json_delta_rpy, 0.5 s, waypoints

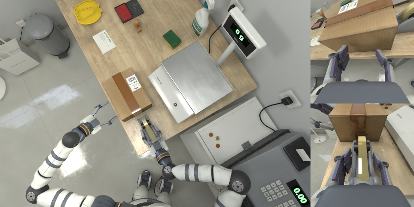R 403 123 44, 64 59 -49, 68 -73 0, 58. L 443 347 61, 74 -37 -56, -61 -73 -32, 75. Camera 364 81 1049, 18 5 -98, 27 -96 0

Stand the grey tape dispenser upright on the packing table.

{"right": {"position": {"x": -0.5, "y": -0.4, "z": -1.5}, "rotation": {"roll": -0.4, "pitch": 0.3, "yaw": 0.0}, "grip": 0.80}, "left": {"position": {"x": 1.9, "y": -0.6, "z": -0.6}, "rotation": {"roll": -0.3, "pitch": -0.1, "yaw": 0.1}, "grip": 0.63}}
